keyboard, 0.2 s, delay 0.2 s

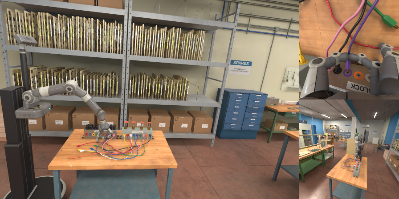R -397 874 1631, 24 97 -3, -96 24 -12, 0, tips 0 -13 159, 30 94 176, 0 9 161, -30 94 176. Base. Camera 925, 2 24 97, 100 -8 0

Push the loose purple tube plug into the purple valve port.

> w4
